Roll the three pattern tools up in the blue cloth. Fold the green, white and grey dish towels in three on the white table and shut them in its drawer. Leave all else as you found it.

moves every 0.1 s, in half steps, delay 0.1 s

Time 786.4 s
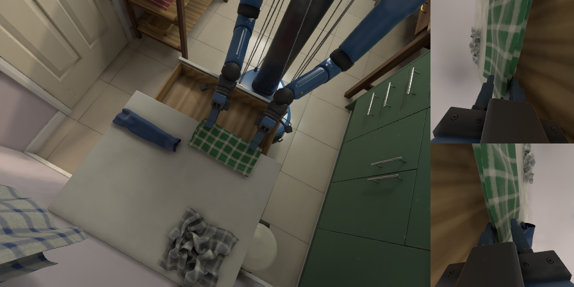C573 R509685323465538414486407465034e550658451 L551685302451538421520593532034e646659393

R502492504 L502490504
R501494502500500500492 L501492502500500500492
R501494502 L501494502
R501494502500500500492 L501494502500500500492
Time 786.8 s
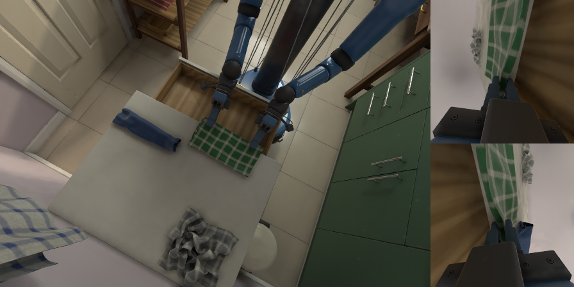C573 R509684324465538414486407465015e551658451 L552684303451538422520593532016e647659393

R500494500499500498492 L500496500
R499496498 L499496498500500500495
L499496498500500500495
R499498498 L499496498500500500495
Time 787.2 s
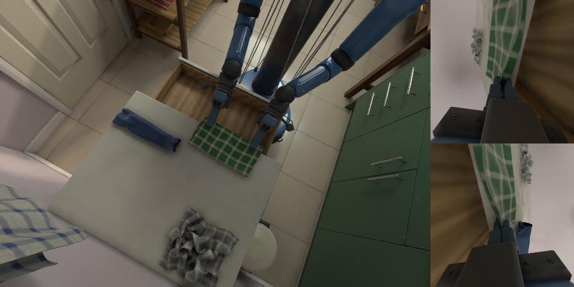C573 R509683324465538414485407465006e551658451 L552683303451538422520593532010e647659393

hold
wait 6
L500500500
L500502500
hold
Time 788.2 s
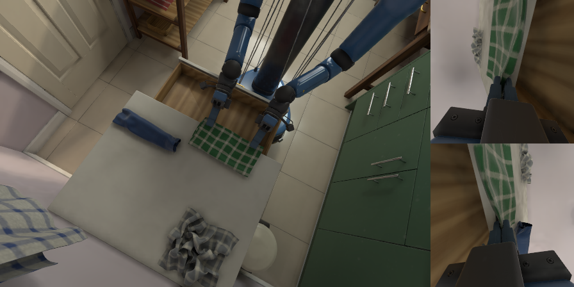C573 R509683324465538414485407465006e551658451 L551683302451538422520593532010e647659393

hold
R501492502504500500500 L501490502502498499500
R502482504508500498500 L502482504505498496500
R503474507512500497500 L503474507510500493500
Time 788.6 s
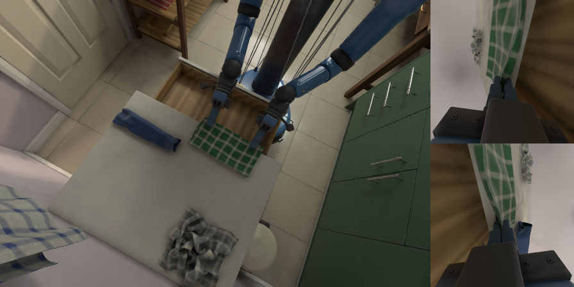C573 R509682324465539415485408464006e550658451 L551682302451538421520592533010e647659393

R504468509515498495500 L506466508515500490500
R506464508521498492500 L507464510519500489500
R506464508524500490500 L505464511521500488500
R504462509526500490500 L505462511523500484500
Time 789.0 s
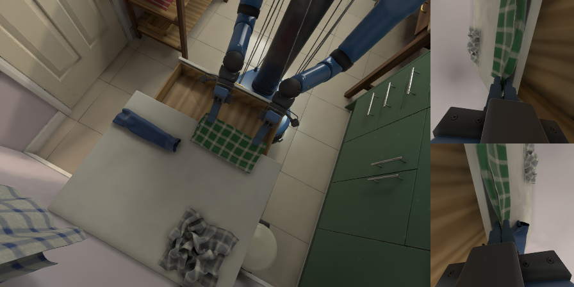C573 R510677326467548419483412455006e550658449 L552676304454548425525588541010e645659392

R505460511528500489500 L505460511527500482500
R506460513530502488500 L505458511527500482500
R508460512531500487500 L505458511527500482500
R506462513531500487500 L506462513528500484500
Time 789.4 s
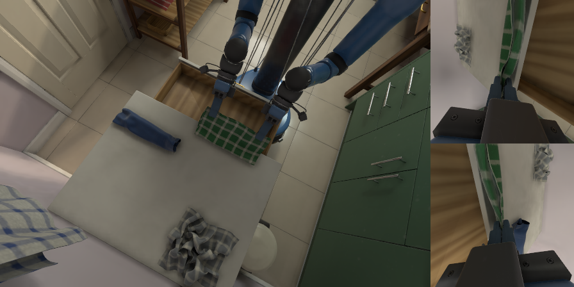C573 R511667328472568432475427437006e547659439 L554667307462568438536573558004e636658386

R505464511530500488500 L506466513528498484500
R505464511528500489500 L508466512527498482500
R505466511528500489500 L507466510525500483500
R504472509524500490500 L504472509521500488500
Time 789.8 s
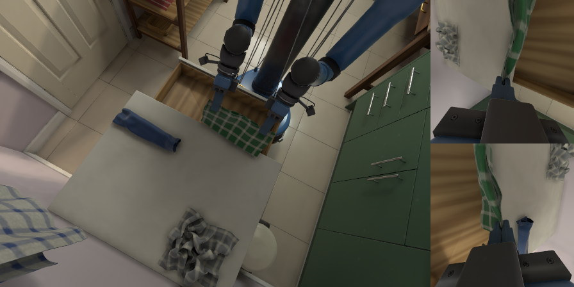C573 R513658331480584449469445422006e542657422 L555659310471584453544555571004e624655376

R503480507517502494500 L503480507515500490500
R503490505 L502488504
R502496504504500498500
hold
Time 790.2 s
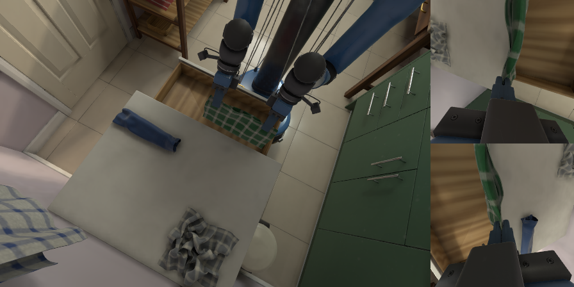C573 R514654332484590460466457416006e540655412 L556654311477590463548543577004e617652370

hold
hold
hold
hold
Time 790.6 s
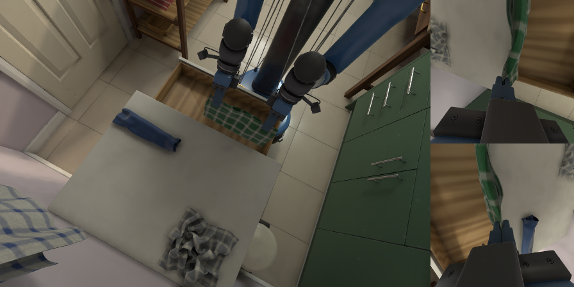C573 R514654332484591461466458416006e539655412 L556654311477590463548543577004e617652370

R500500500
hold
hold
hold
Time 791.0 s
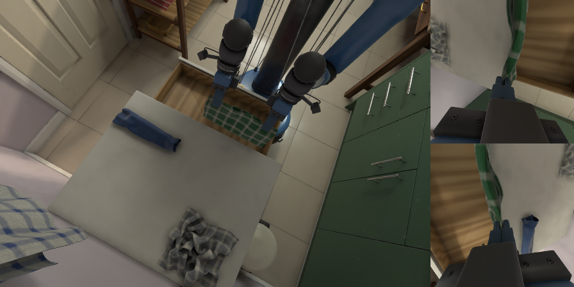C573 R514654332484591461466458416006e539655412 L556654311477590463548543577004e617652370

hold
hold
hold
hold
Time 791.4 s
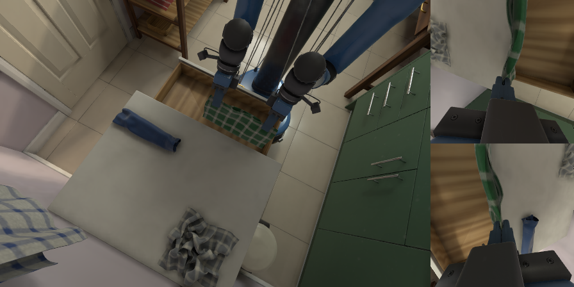C573 R514654332484591461466458416006e539655412 L556654311477590463548543577004e617652370

B499495500
B499485499
B499472498
L494498505 B500462497
